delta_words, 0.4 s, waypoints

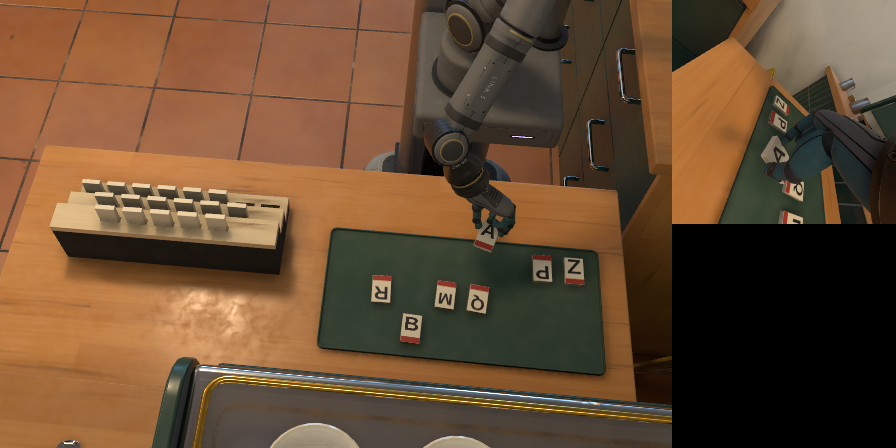R 270 1260 735, -3 99 -11, 91 -2 -42, 17, tips 12 19 104, 13 60 105, 6 37 53. Base. Camera 1334, -1 86 51, 100 1 0

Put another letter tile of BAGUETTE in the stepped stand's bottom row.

R left 79 up 23 away 31 tipaway 11 cw 31 tipright 11 close 15t501512497i501489497m500500500 B500500500
